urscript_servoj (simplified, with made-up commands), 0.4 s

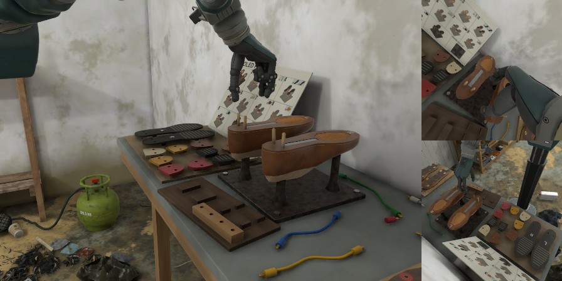R joints 105 64 -108 120 61 -60 59, 525 -191 1065, 0 -1 -100, 99 11 0, 71, tips 15 5 124, 24 90 125, 6 91 125, -10 40 65, -21 39 59. Torso joints 766. Base. Camera 50 -860 1226, 46 83 -32, 87 -49 0
servoj([1.8299, 1.1177, -1.8918, 2.1021, 1.0690, -1.0524, 1.0304])
rq_move(67)
set_thumb([0.015, 0.005, 0.124])
set_index([0.024, 0.090, 0.125])
set_middle([0.006, 0.091, 0.125])
set_ring([-0.010, 0.040, 0.065])
set_little([-0.021, 0.039, 0.059])
set_torso([0.766])
set_base([0.000, 0.000, 0.0000])

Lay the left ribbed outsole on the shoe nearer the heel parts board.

servoj([1.7810, 0.8827, -1.8983, 2.0715, 1.0567, -0.9476, 1.0084])
rq_move(59)
set_thumb([0.015, 0.002, 0.124])
set_index([0.024, 0.091, 0.125])
set_ring([-0.010, 0.041, 0.066])
set_little([-0.021, 0.039, 0.060])
set_torso([0.765])
set_base([0.000, 0.000, 0.0003])
